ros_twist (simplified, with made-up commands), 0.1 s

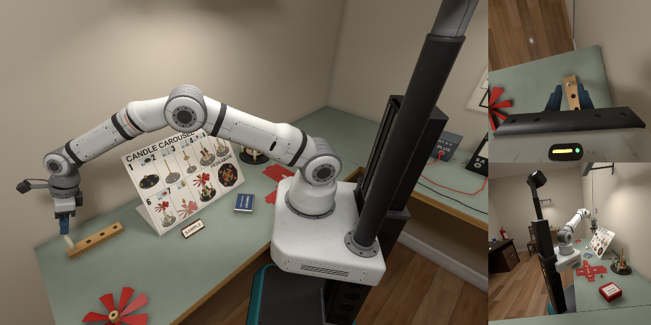R 794 238 124, 24 25 -94, 70 -71 -1, 30. Base. Camera 156 649 725, 15 -80 -58, -98 -18 -1

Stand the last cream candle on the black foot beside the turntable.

twist: {linear: {x: 0.013, y: 0.012, z: -0.128}, angular: {x: 0.00, y: 0.00, z: 0.00}}
gripper: {position: 0.030}
cmd_vel: {linear: {x: 0.000, y: 0.000}, angular: {z: 0.00}}
